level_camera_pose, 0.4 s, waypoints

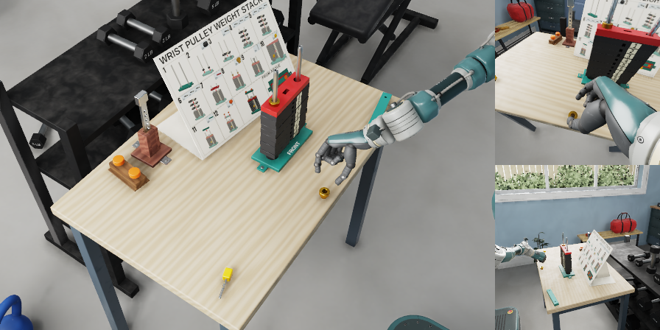R 199 1022 884, -32 87 -38, -77 0 64, 27, tips 15 18 124, 15 76 126, 6 43 74, -10 40 66, -21 39 60. Base. Camera 1108, 0 75 67, 100 0 0
R550756471468587462423500564027t500500500i500500500m500500500r500500500l500500500 B500500500

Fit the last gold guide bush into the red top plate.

R549772471468587462423500564027i500500499
